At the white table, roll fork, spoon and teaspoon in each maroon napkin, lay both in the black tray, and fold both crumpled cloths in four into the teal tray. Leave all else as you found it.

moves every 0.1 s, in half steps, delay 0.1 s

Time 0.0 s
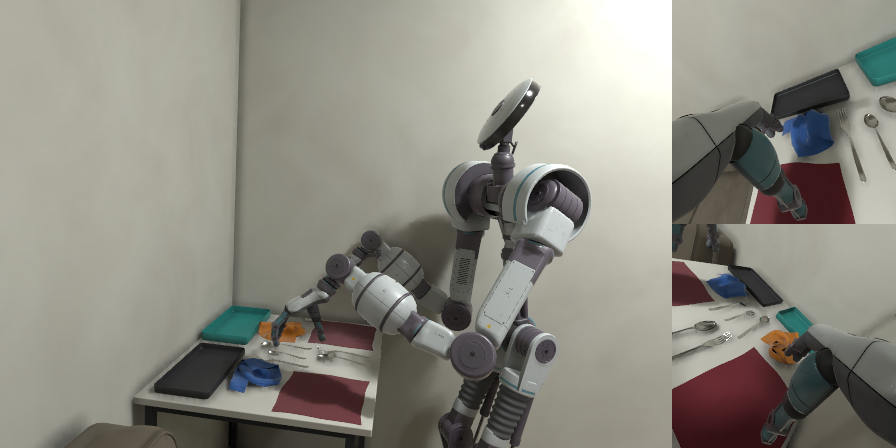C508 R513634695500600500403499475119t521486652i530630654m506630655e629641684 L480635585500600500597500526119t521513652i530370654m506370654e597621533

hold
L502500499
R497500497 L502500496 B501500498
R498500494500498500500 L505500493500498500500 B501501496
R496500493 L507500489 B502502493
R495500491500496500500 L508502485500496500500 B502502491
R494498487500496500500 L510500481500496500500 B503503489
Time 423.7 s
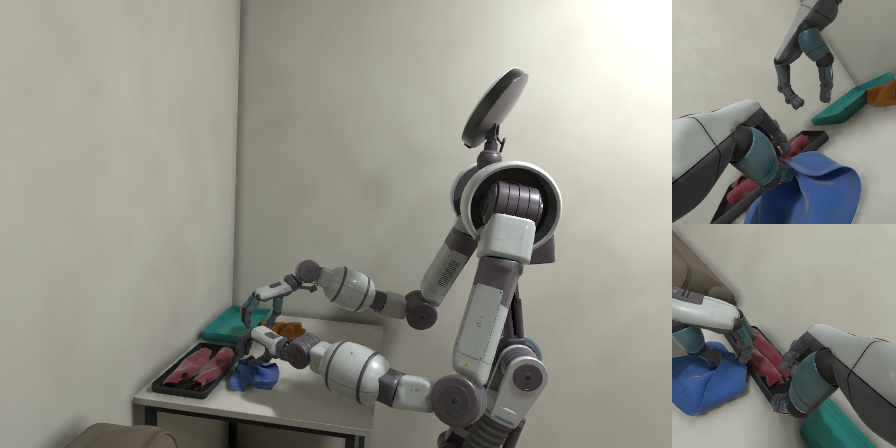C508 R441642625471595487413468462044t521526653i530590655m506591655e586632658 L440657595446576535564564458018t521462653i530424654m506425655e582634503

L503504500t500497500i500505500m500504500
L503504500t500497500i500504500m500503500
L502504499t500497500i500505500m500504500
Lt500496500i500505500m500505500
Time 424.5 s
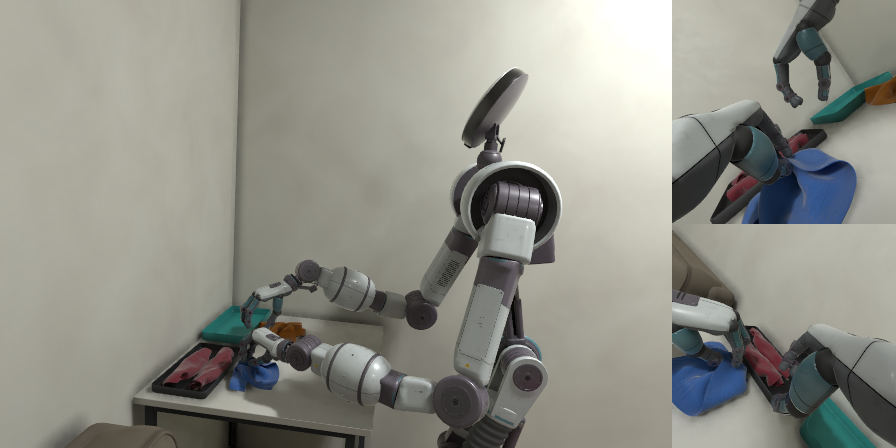C508 R441642625471595487413468462044t521526653i530590655m506591655e586632658 L441658594446576535564564458000t522455653i530435655m506435655e583635503

Lt500493499
Lt500492499
Lt500491498i499506498m500502499
Lt501483494i499513495m500505497
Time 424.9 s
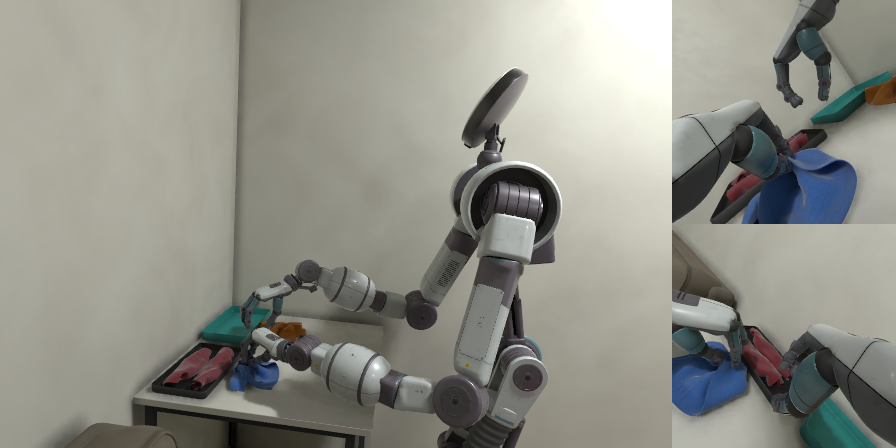C508 R441642625471595487413468462044t521526653i530590655m506591655e586632658 L441658594446576535564564458000t522453654i530435655m506439655e583635503

Lt502474489i499520492m500508495
Lt503473489i499521492
Lt503475490i497520492
Li493516493m501505498
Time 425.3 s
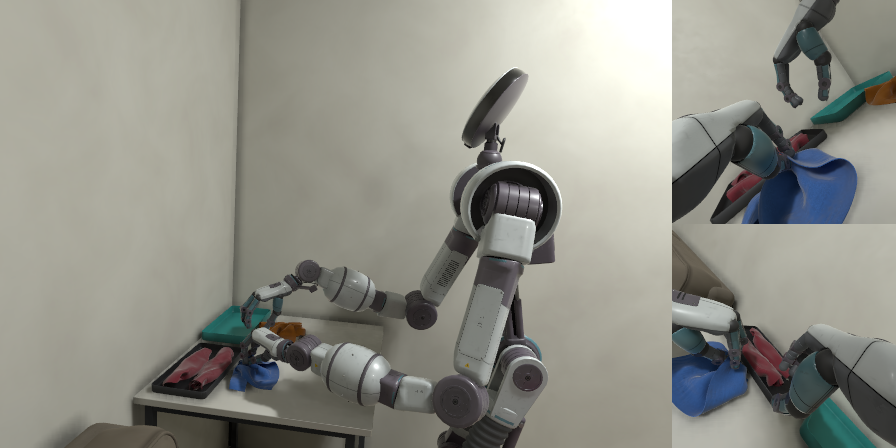C508 R441642625471595487413468463044t521526653i530590655m506591655e586632658 L441658594446576535564564458000t520447652i536440654m505442653e583635503

Lt504479492
Li499517493
hold
hold
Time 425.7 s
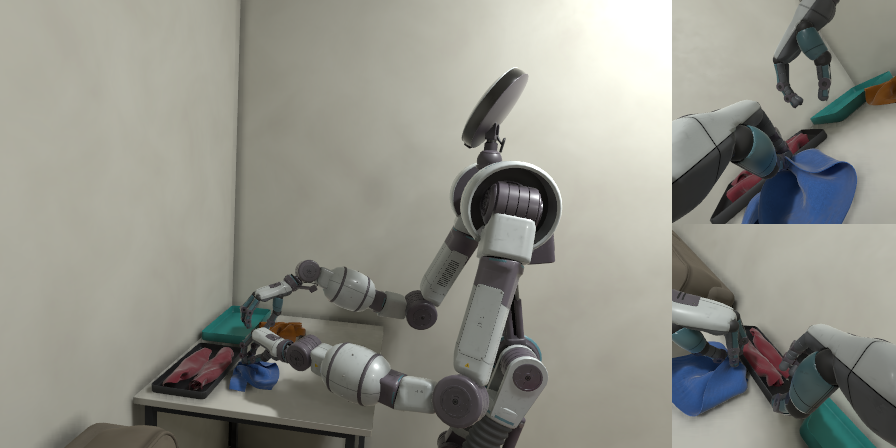C508 R441642625471595487413468463044t521526653i530590655m506591655e586632658 L441658594446576535564564458000t518447652i531439655m505440654e583635503

Li496515493
hold
L502496499
L504482499
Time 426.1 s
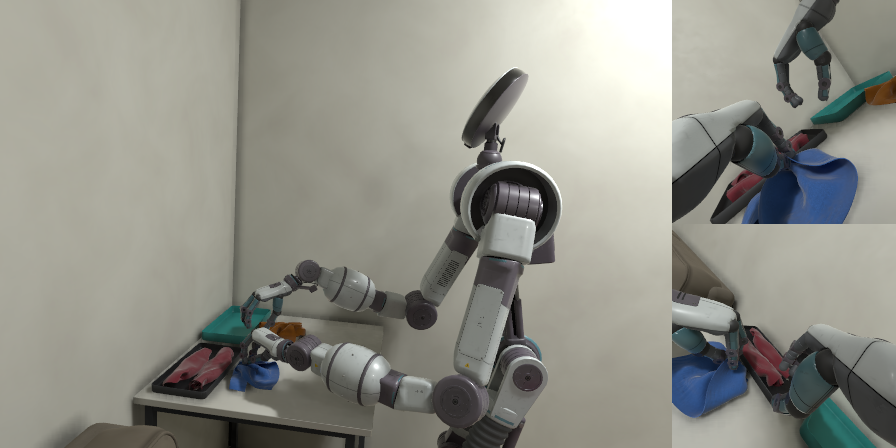C508 R441642625471595487413468462044t521526653i530590655m506591655e586632658 L441658594446576535564564458000t520446652i535439655m505441654e583635503

L506470498
L509464498
L509464498
L507464496e511504507
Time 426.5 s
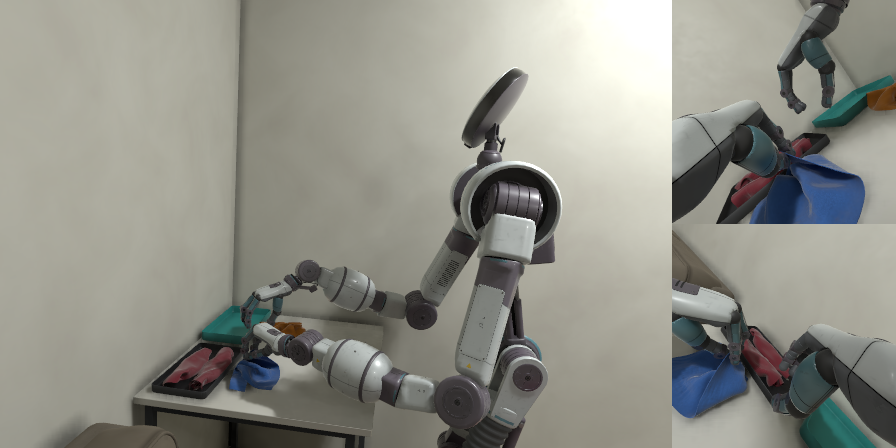C508 R441642625471595487413468463044t521526653i530590655m506591655e586632658 L442652594446576535564564458000t520446652i535439655m505441654e584635502

L507464496e508504506
L509466498
L509470498
L504480499
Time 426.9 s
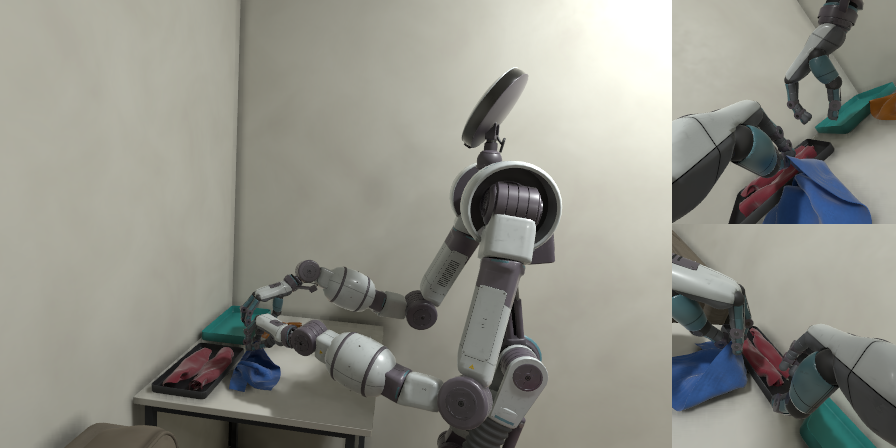C508 R441642625471595487413468463044t521526653i530590655m506591655e586632658 L444645593446576535564564458000t520446652i535439655m505441654e586635503

hold
hold
hold
hold
hold
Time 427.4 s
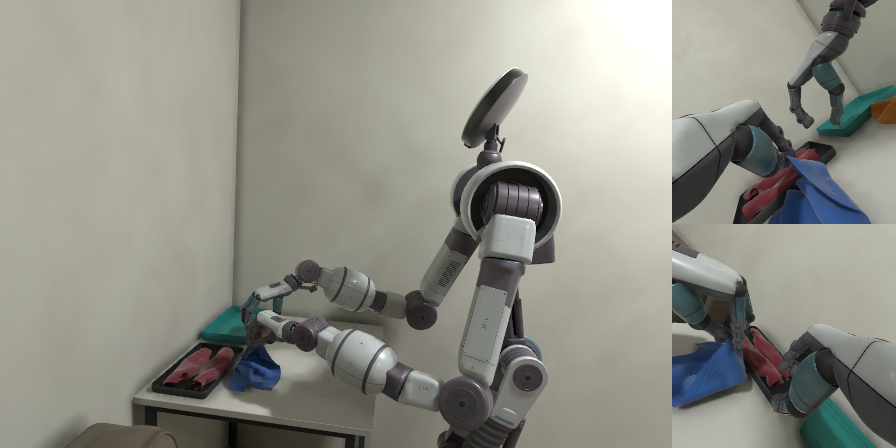C508 R441642625471595487413468463044t521526653i530590655m506591655e586632658 L444643593446576535564564458000t520446652i535439655m505441654e586635503

L507486499
L516472497499498498500
L523458496499496498500
R500500500 L526452496499496498500
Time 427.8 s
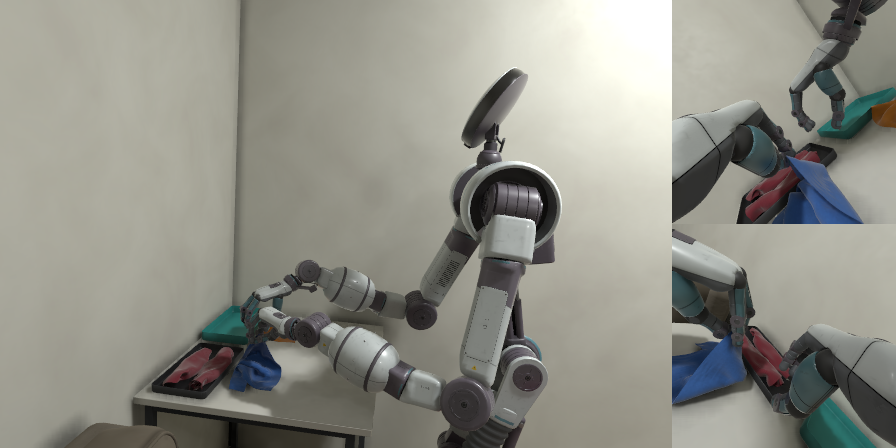C508 R441642625471595487413468462044t521526653i530590655m506591655e586632658 L447638593446577534565564459000t520446652i535439655m505441654e589636504

L527448495499496498500
L530448495497496497500
L529446494
L527446495499496498500
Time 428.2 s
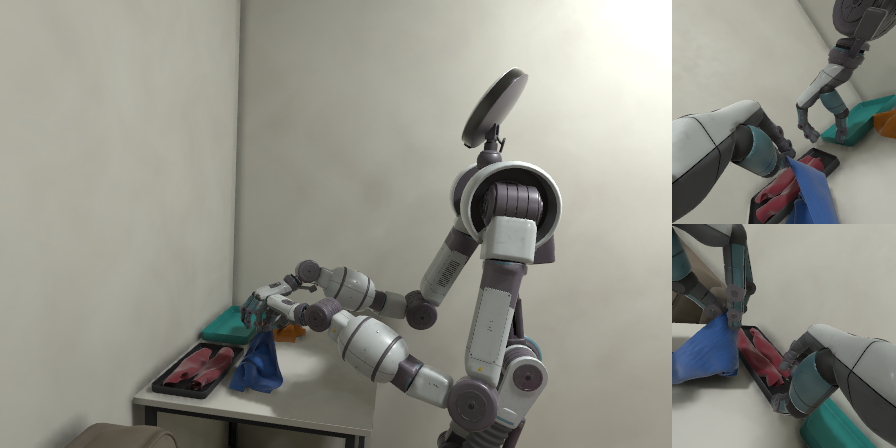C508 R441642625471595487413468462044t521526653i530590655m506591655e586632658 L453627592446578532567562459000t520446652i535439655m505441654e592638507

L527448495500496497500
L527448495500496497500
L527446495499496498500
L529446494497496497500
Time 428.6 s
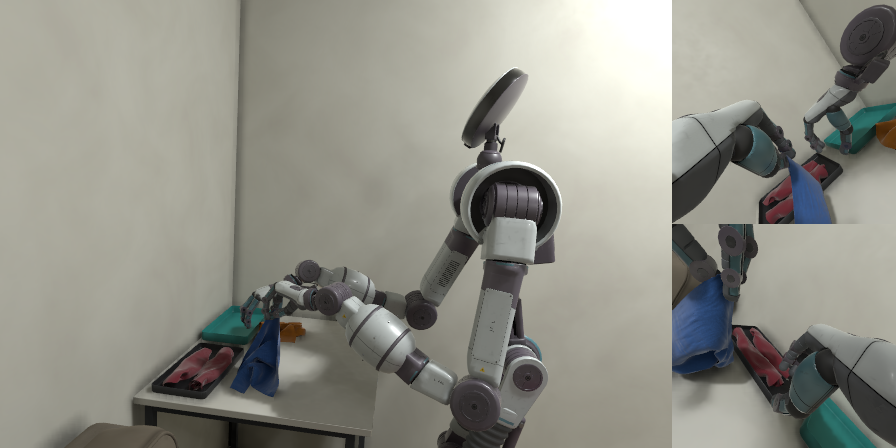C508 R441642625471595487413468463044t521526653i530590655m506591655e586632658 L459617590447579530569561461000t520446652i535439655m505441654e595639510

L528446492497494497500
L526446494499494498500
L526446494499494498500e493500504
L526446491499496498500e478492474
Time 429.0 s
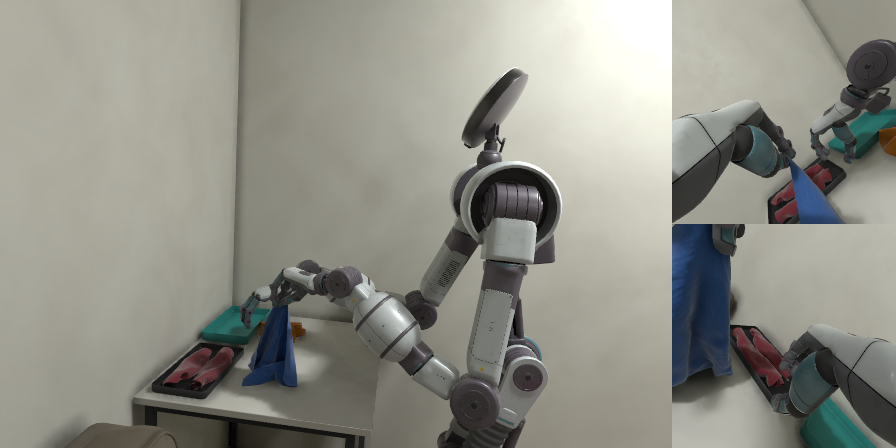C508 R441642625471595487413468463044t521526653i530590655m506591655e586632658 L465606589447580527571560463000t520446652i535439655m505441654e594639512

L525446489500496497500e474492475
L526448491500496497500e480496496
L526446491499494498500
L528446492497494497500
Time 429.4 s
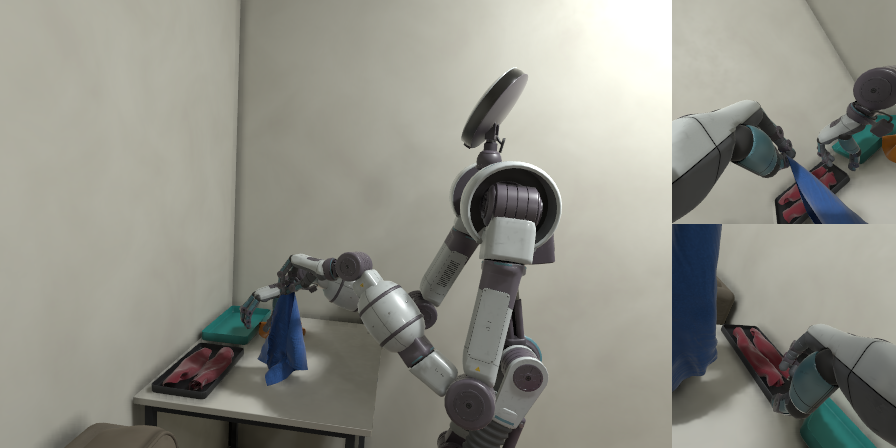C508 R441642625471595487413468462044t521526653i530590655m506591655e586632658 L470594586447581525573559466000t520446652i535439655m505441654e590638510

L525452492
L522454492499496498500
L516462491499496498500
L512472495
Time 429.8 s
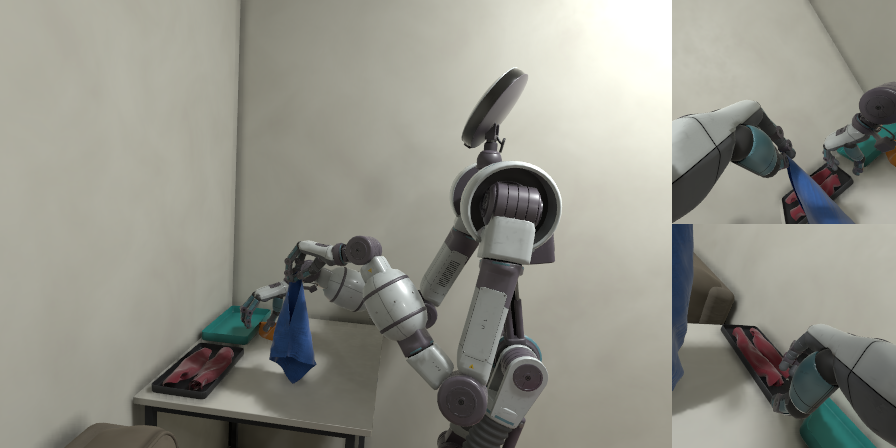C508 R441642625471595487413468462044t521526653i530590655m506591655e586632658 L476584584447582523575558467000t520446652i535439655m505441654e586638513

L506486498
hold
L500500500
hold
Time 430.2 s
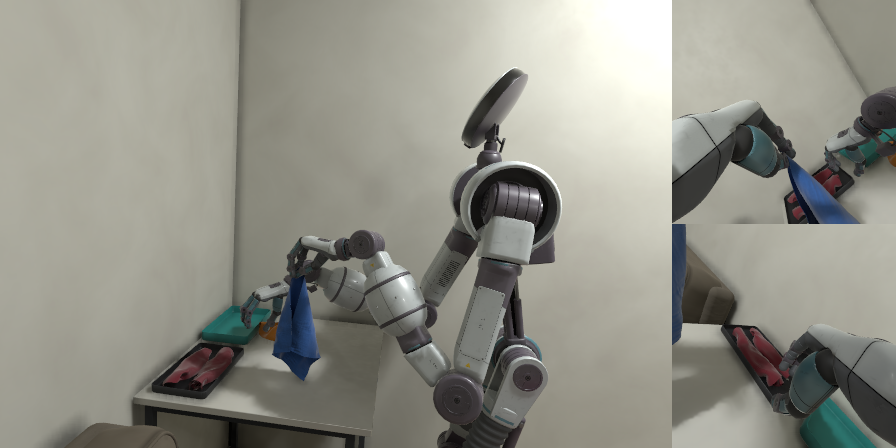C508 R441642625471595487413468463044t521526653i530590655m506591655e586632658 L476583584447582523575557467000t520446652i535439655m505441654e585637513

hold
hold
hold
hold
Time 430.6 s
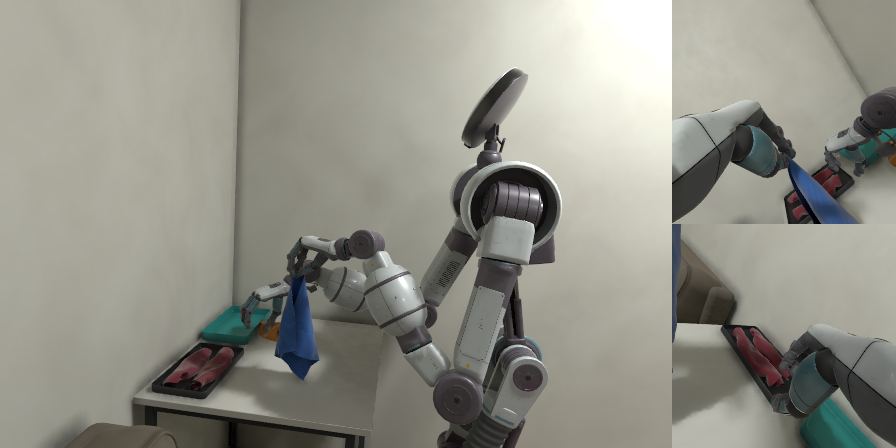C508 R441642625471595487413468463044t521526653i530590655m506591655e586632658 L476583584447582523575557467000t520446652i535439655m505441654e585637513

hold
hold
hold
hold
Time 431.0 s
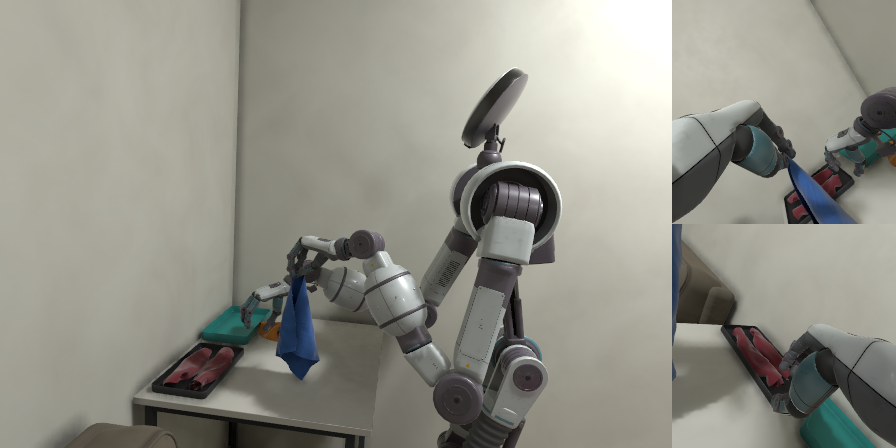C508 R441642625471595487413468462044t521526653i530590655m506591655e586632658 L476583584447582523575557467000t520446652i535439655m505441654e585637513

hold
hold
hold
hold
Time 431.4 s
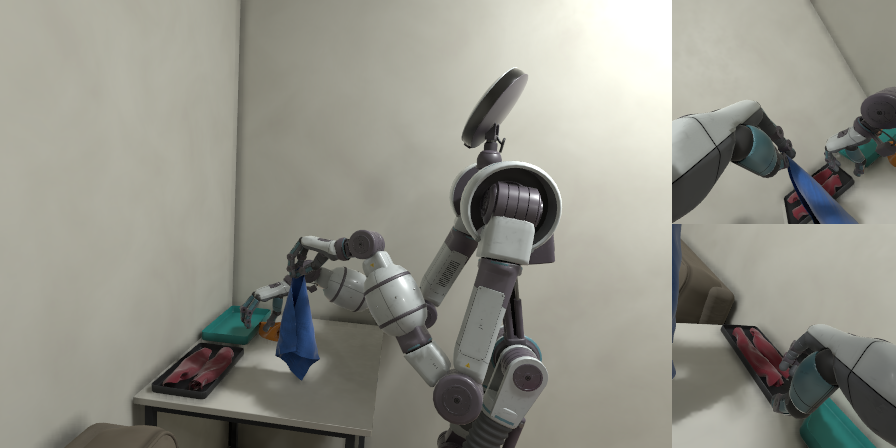C508 R441642625471595487413468462044t521526653i530590655m506591655e586632658 L476583584447582523575557467000t520446652i535439655m505441654e585637513

hold
hold
hold
hold
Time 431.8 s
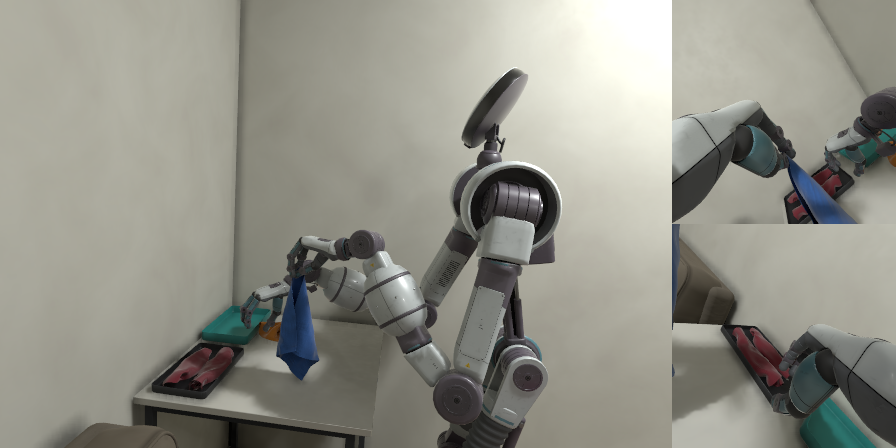C508 R441642625471595487413468462044t521526653i530590655m506591655e586632658 L476583584447582523575557467000t520446652i535439655m505441654e585637513

hold
hold
hold
hold
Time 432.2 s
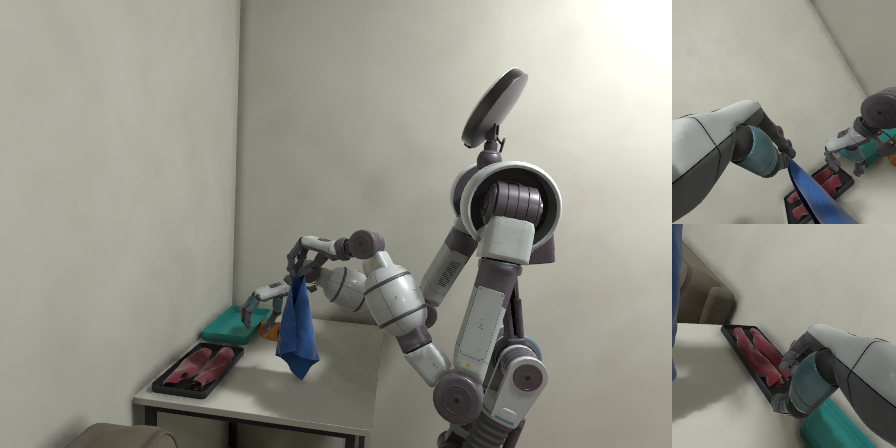C508 R441642625471595487413468463044t521526653i530590655m506591655e586632658 L476583584447582523575557467000t520446652i535439655m505441654e585637513

hold
hold
hold
hold
hold
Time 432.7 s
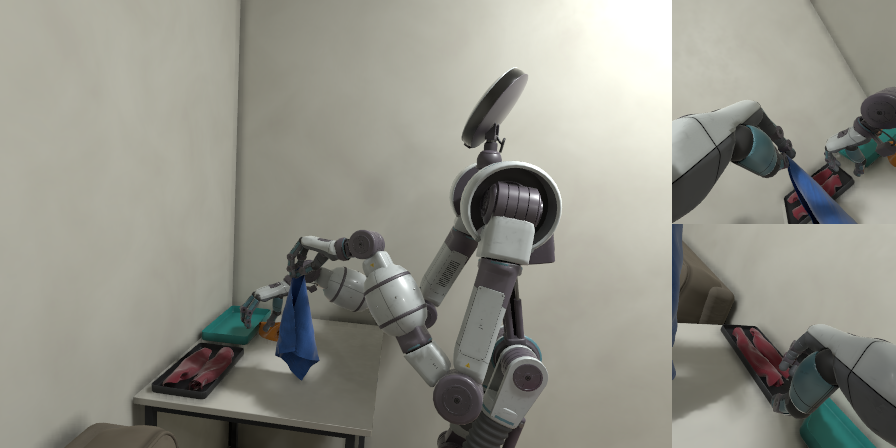C508 R441642625471595487413468463044t521526653i530590655m506591655e586632658 L476583584447582523575557467000t520446652i535439655m505441654e585637513

hold
hold
hold
hold
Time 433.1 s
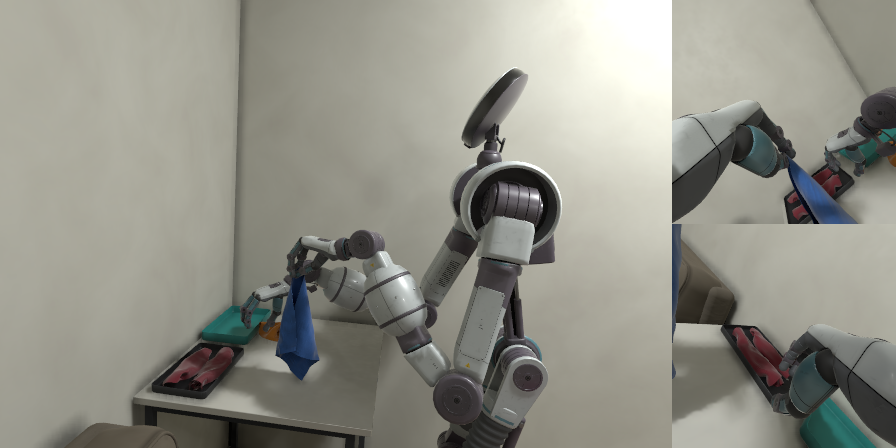C508 R441642625471595487413468463044t521526653i530590655m506591655e586632658 L476583584447582523575557467000t520446652i535439655m505441654e585637513

hold
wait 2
R519496507497500503500e520502530 L498494501501494502500e494498502
R540490516494498505500e541502557 L495488504500488503500e488498505
R562486523491498508500e565508558 L494482508500484506500e480496504
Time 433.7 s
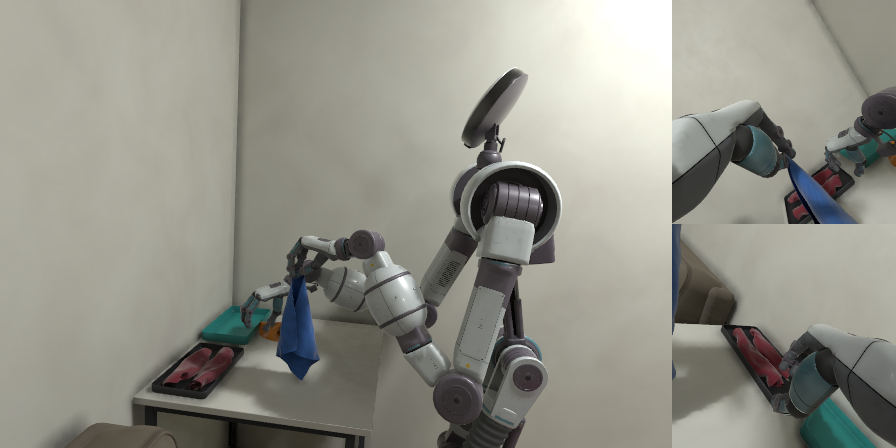C508 R444641626470594486413467463044t521526653i530590655m506591655e590633664 L475583584446582522576558470000t520446652i535439655m505441654e584637514

R570482524488498510500 L492480509500480506500e474494501
R577486519488498510500 L492482506500478506500e471494503
R575484515488496510500 L491478505501478507500e474496519
R575486507488496510500 L490480506501480507500e474496522
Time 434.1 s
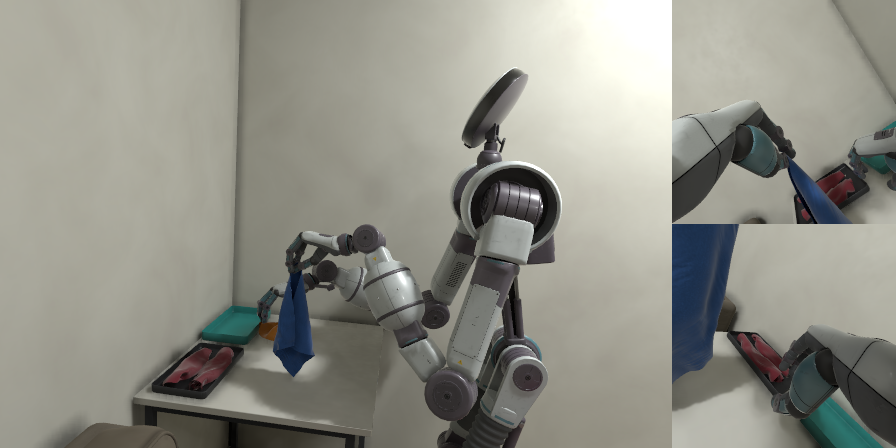C508 R460637630462590478417457464044t521526653i530590655m506591655e607635671 L473578585440579513577562482000t520446652i535438655m505441654e578636515

R574488503488498510500i500501500 L489480509500480506500e466492513
R574488497485500510500 L489478509500478506500e457486505
R573488490482500510500t500499500m500501499 L490478506501478507500e456484506
R574490485482500510500 L490482506501478507500e463490518
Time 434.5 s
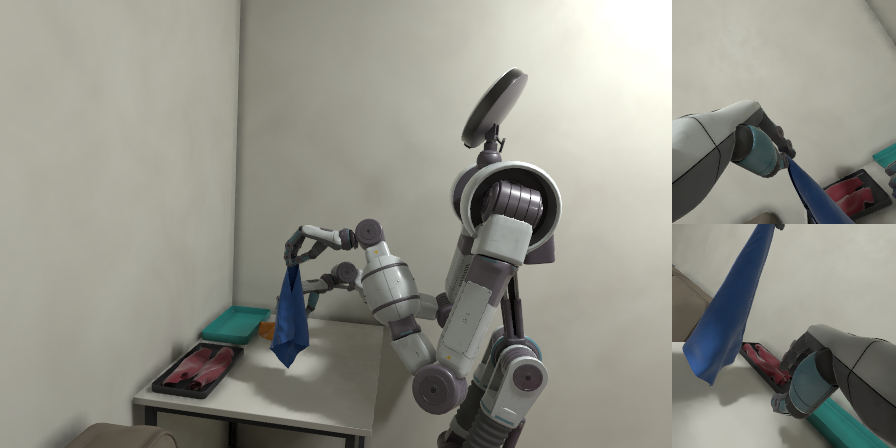C508 R473634630456585470421448468045t521526653i530591655m506591655e625637672 L471574587436576505576564492000t520446652i535438655m505441654e570634517

R574490482482500510500t500498500i500501500m500501500 L489480509500478506500e462488520
R573490480482502510500m500501500 L489478509500478506500e452480515
R571492476482502510500t500498500i500502500m500501500 L489478509500478506500e447476506
R568498469481502508500m500501500 L490486506500480506500e452480509
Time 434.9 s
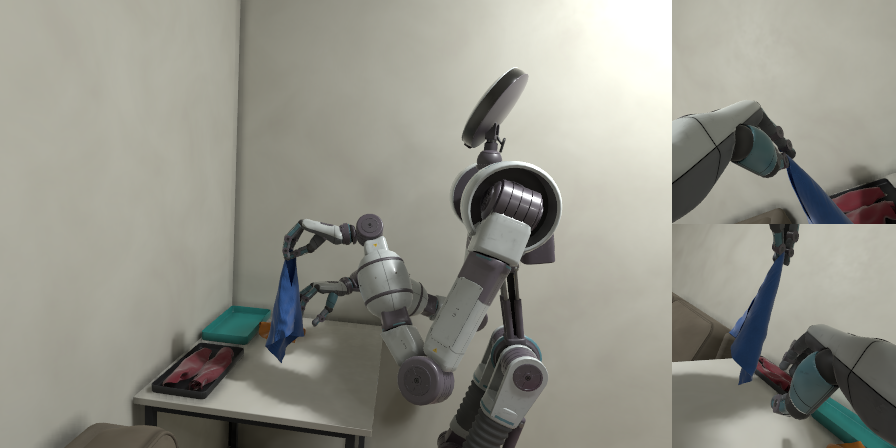C508 R488632626450577460425439476047t521524653i530592655m506592654e644637670 L469569588432573495573568504000t520446652i535438655m505441654e561630520

R561494467484500509500 L488480505500482506500e456482514
R549496471487500506500 L491486505501486504500e465484511
R536498480491500505500 L494488505500490503500e470484505
R519500489494500502500 L497496503500494500500e483490501
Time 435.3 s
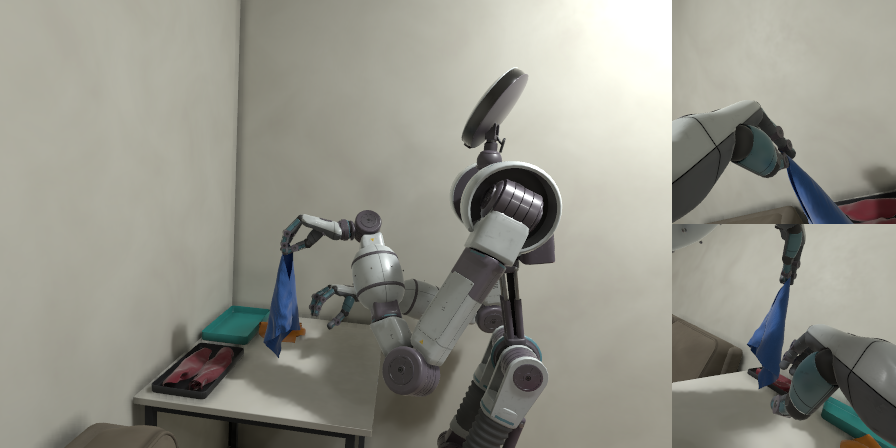C508 R500630619446570453428433483049t521523653i530593655m506593654e657635668 L467566588431571487570571513000t520446652i535438655m505441654e554627522

L498498501
hold
R499500498
hold
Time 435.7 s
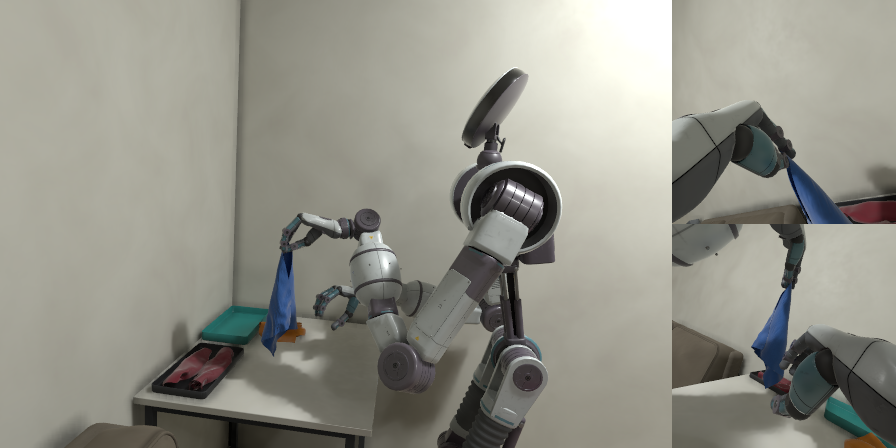C508 R501630618445569452428432484049t521523653i530593655m506593654e658634669 L467566589431571486570570514000t520446652i535438655m505441654e553626522

hold
hold
hold
hold
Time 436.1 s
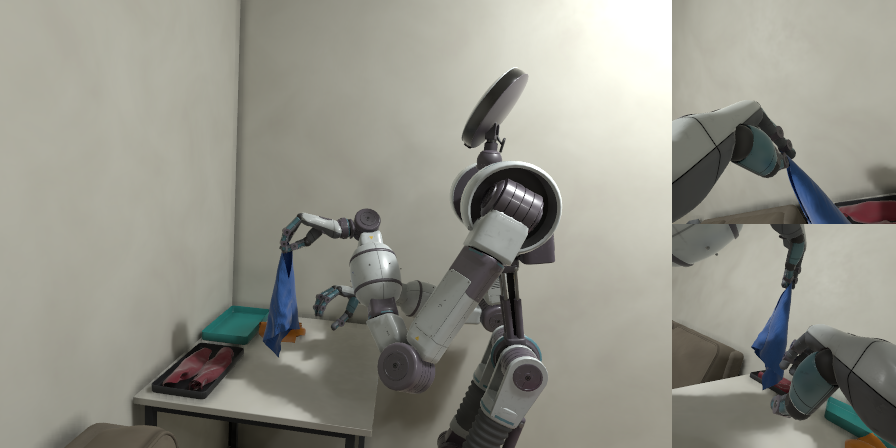C508 R501630618445569452428432484049t521523653i530593655m506593654e658635668 L467566589431571486570570514000t520446652i535438655m505441654e553626522

hold
hold
hold
hold
